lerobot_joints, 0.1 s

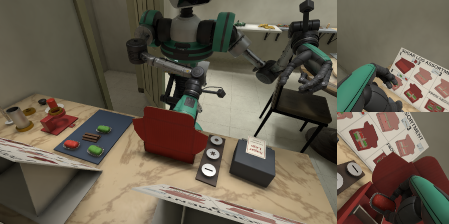R joints 90 -8 -93 68 29 -81 72, 591 145 99, 27 -22 -94, 96 15 25, 12, tips 15 28 124, 15 65 126, 7 45 64, -10 43 57, -22 42 51. L joints 14 54 33 120 55 -78 74, 516 430 312, 61 -50 -61, -64 -77 -1, 34, tips 15 -22 124, 24 -71 126, 6 -71 125, -10 -40 66, -21 -39 60. Torso joints 224. Base. Camera 994 242 512, -75 -27 -61, -34 94 0
{"right_j1.pos": 89.6, "right_j2.pos": -7.6, "right_j3.pos": -93.3, "right_j4.pos": 68.4, "right_j5.pos": 29.1, "right_j6.pos": -81.2, "right_j7.pos": 71.7, "right_grip.pos": 13, "right_thumb_x.pos": 14.9, "right_thumb_y.pos": 27.5, "right_thumb_z.pos": 124.5, "right_index_x.pos": 15.4, "right_index_y.pos": 64.7, "right_index_z.pos": 125.5, "right_middle_x.pos": 6.8, "right_middle_y.pos": 44.6, "right_middle_z.pos": 63.5, "right_ring_x.pos": -10.0, "right_ring_y.pos": 42.8, "right_ring_z.pos": 56.6, "right_little_x.pos": -22.0, "right_little_y.pos": 41.9, "right_little_z.pos": 51.5, "left_j1.pos": 14.2, "left_j2.pos": 53.6, "left_j3.pos": 32.8, "left_j4.pos": 119.6, "left_j5.pos": 54.7, "left_j6.pos": -77.7, "left_j7.pos": 74.5, "left_grip.pos": 36, "left_thumb_x.pos": 14.6, "left_thumb_y.pos": -22.2, "left_thumb_z.pos": 124.3, "left_index_x.pos": 23.7, "left_index_y.pos": -71.4, "left_index_z.pos": 125.6, "left_middle_x.pos": 6.0, "left_middle_y.pos": -71.2, "left_middle_z.pos": 124.9, "left_ring_x.pos": -9.8, "left_ring_y.pos": -40.3, "left_ring_z.pos": 66.1, "left_little_x.pos": -21.4, "left_little_y.pos": -39.2, "left_little_z.pos": 59.6, "t1.pos": 223.6, "forward.pos": 0.0, "left.pos": 0.0, "turn_left.pos": 0.0}

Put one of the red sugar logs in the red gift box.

{"right_j1.pos": 89.5, "right_j2.pos": -8.2, "right_j3.pos": -93.6, "right_j4.pos": 67.7, "right_j5.pos": 28.4, "right_j6.pos": -80.5, "right_j7.pos": 71.7, "right_grip.pos": 0, "right_thumb_x.pos": 15.9, "right_thumb_y.pos": 36.5, "right_thumb_z.pos": 122.5, "right_index_x.pos": 16.4, "right_index_y.pos": 55.7, "right_index_z.pos": 123.5, "right_middle_x.pos": 6.8, "right_middle_y.pos": 44.6, "right_middle_z.pos": 63.6, "right_ring_x.pos": -10.1, "right_ring_y.pos": 42.9, "right_ring_z.pos": 56.3, "right_little_x.pos": -21.5, "right_little_y.pos": 41.9, "right_little_z.pos": 51.8, "left_j1.pos": 14.2, "left_j2.pos": 53.6, "left_j3.pos": 32.8, "left_j4.pos": 119.6, "left_j5.pos": 54.8, "left_j6.pos": -77.6, "left_j7.pos": 74.5, "left_grip.pos": 36, "left_thumb_x.pos": 14.7, "left_thumb_y.pos": -22.0, "left_thumb_z.pos": 124.3, "left_index_x.pos": 24.2, "left_index_y.pos": -70.9, "left_index_z.pos": 125.7, "left_middle_x.pos": 6.0, "left_middle_y.pos": -71.4, "left_middle_z.pos": 125.0, "left_ring_x.pos": -9.9, "left_ring_y.pos": -40.3, "left_ring_z.pos": 65.4, "left_little_x.pos": -21.0, "left_little_y.pos": -39.1, "left_little_z.pos": 58.9, "t1.pos": 223.6, "forward.pos": -0.1, "left.pos": 0.1, "turn_left.pos": 0.0}
